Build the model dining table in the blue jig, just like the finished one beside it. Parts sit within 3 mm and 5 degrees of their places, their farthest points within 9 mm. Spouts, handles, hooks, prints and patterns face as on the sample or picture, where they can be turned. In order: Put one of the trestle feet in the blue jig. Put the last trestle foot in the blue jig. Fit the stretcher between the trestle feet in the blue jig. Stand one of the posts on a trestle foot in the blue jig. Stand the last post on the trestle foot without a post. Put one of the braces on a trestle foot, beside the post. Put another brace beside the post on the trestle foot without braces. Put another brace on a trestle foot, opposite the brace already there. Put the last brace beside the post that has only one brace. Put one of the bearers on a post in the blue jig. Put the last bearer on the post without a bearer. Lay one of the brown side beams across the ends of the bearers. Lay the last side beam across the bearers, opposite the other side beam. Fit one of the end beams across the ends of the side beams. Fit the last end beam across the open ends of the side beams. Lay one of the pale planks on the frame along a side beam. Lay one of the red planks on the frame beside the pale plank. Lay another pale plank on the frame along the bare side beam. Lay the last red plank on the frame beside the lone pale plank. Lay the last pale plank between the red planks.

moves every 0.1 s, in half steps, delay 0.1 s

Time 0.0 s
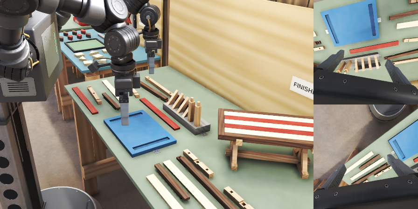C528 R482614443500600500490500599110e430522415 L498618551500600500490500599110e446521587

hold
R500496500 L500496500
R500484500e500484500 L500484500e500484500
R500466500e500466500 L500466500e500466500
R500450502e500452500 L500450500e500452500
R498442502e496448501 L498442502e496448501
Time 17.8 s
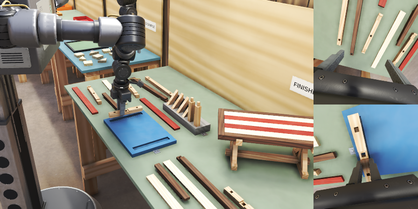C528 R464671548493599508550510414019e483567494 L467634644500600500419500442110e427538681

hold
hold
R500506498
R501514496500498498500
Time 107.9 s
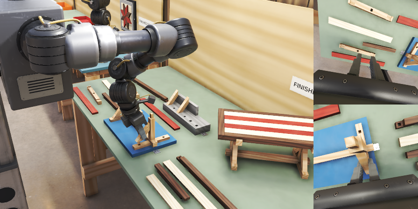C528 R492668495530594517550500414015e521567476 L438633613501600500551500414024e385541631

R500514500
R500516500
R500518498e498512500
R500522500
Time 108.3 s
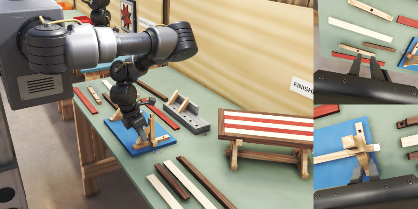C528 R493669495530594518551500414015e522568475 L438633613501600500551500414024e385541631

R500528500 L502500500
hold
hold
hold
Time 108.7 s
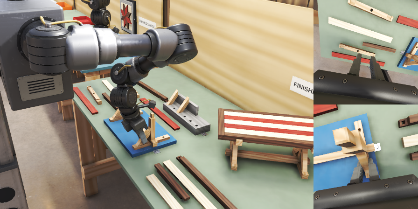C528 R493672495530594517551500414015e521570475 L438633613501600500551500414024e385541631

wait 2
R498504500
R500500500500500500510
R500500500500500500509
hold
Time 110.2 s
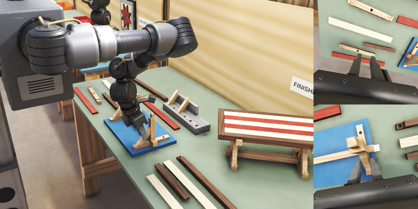C528 R493665495530594518551500414024e521564477 L438633613501600500551500414024e384541631

R500446500
R502444500500500500506
R502440502
R503436505
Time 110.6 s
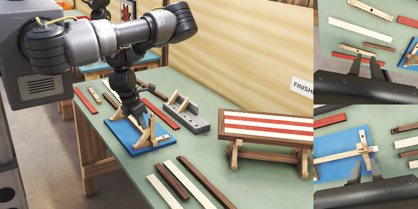C528 R493655496530594518551500414025e520553477 L438633613501600500551500414024e384541631

R504434509e492424490
R506438511
R508456514
R511472518
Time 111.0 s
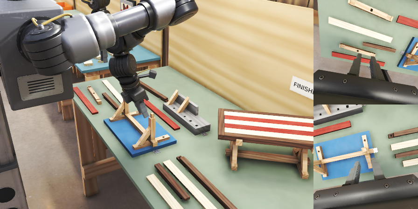C528 R493642497530594518551500414030e519539476 L438633613501600500551500414024e385541631

R522482535
R533488553
R547500574
R555512588
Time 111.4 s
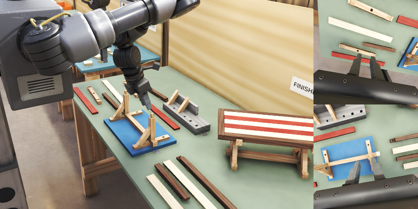C528 R498637505530594517551500414030e521536471 L438633613501600500551500414024e385541631

R559524597e502530511
R559532597
R560538601
R561540599
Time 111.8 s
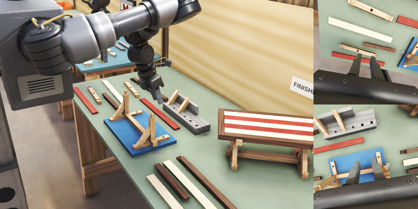C528 R510642524530594517551499414030e521543474 L438633613501600500551500414024e385541631

R561542599
R559540597
R556538592502498498500
R549534585
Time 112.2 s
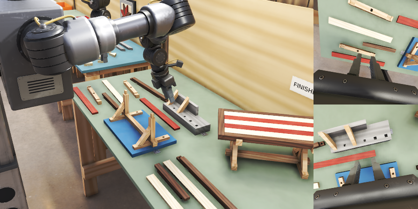C528 R520649540529594517551500414030e518550481 L438633613501600500551500414024e385541631

R542530571
R532524555e471544535 Le500500500
R522518535e481536523
R510516520
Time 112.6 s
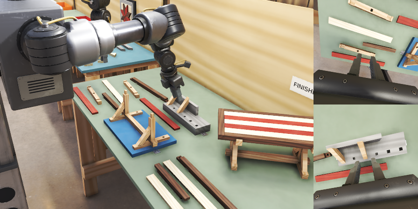C528 R529655555530594517551500414030e511559489 L438633613501600500551500414024e385541631

hold
R502504502
R500500500
hold
hold
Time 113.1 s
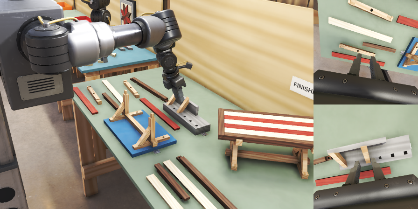C528 R531657557530594518552500414030e510562491 L438633613501600500551500414024e385541631

hold
R504510501
R506520501e500528502
R510536502e495540503
R512544502e493546503
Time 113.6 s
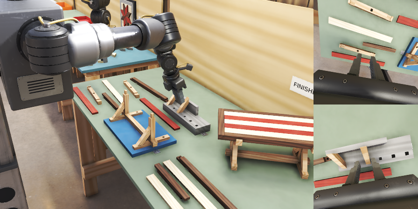C528 R531660558530594518552500414030e510564491 L438633613501600500551500414024e385541631

R515544505500500500500
R513542507
R511530506e486534510
R506522503e491530504
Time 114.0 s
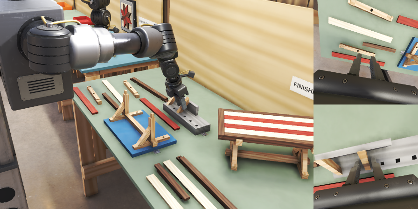C528 R534668559530594518551500414030e507573493 L438633613501600500551500414024e385541631

R504510501500500500500e496518499
hold
hold
R500500500500500500470
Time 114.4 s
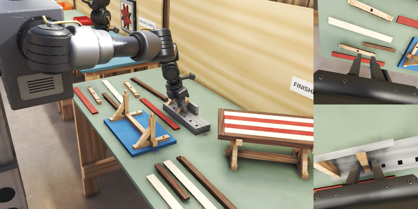C528 R535671559529594517551500414030e506577493 L438633613501600500551500414024e385541631

hold
hold
hold
hold
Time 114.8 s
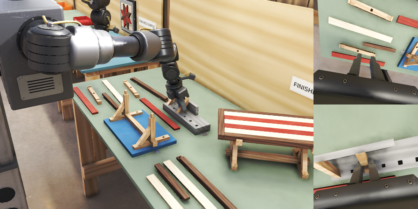C528 R535671559529594517551500414015e506577493 L438633613501600500551500414024e385541631

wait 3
R500490500
R500480500
R500460500
R498448500
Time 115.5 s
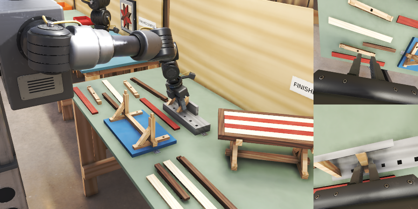C528 R535669559529594517551500414015e506575493 L438633613501600500551500414024e385541631

R498442500
R500448498
R500462498
R500478500
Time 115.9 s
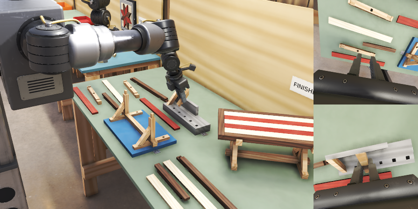C528 R535659559530594518551500414015e509568491 L438633613501600500551500414024e385541631

R500488500
hold
hold
hold
